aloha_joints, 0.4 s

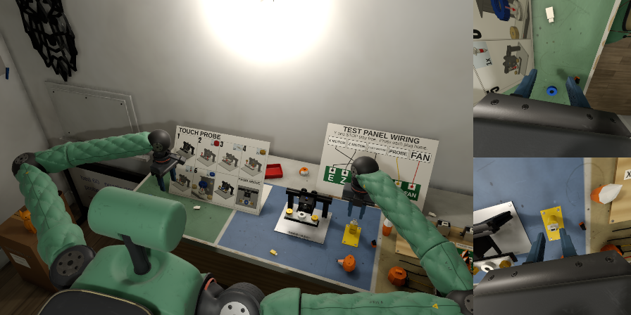R joints 134 82 -124 117 -81 96 -139, 603 -530 100, 0 0 -100, -12 -99 0, 29. L joints 101 56 -86 127 103 -96 -33, 588 206 119, 0 0 -100, -96 27 0, 58. Torso joints 507. Base. Camera -412 -417 1078, 76 25 -60, 27 -96 -5
[1.768, 0.977, -1.500, 2.225, 1.797, -1.680, -0.574, 0.53, 2.341, 1.427, -2.170, 2.040, -1.411, 1.668, -2.432, 0.26, 0.507, 0.000, 0.000, 0.000]

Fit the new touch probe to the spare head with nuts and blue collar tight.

[1.757, 1.150, -1.539, 2.221, 1.746, -1.685, -0.444, 0.53, 2.340, 1.426, -2.171, 2.037, -1.411, 1.668, -2.434, 0.26, 0.507, 0.000, 0.000, 0.000]
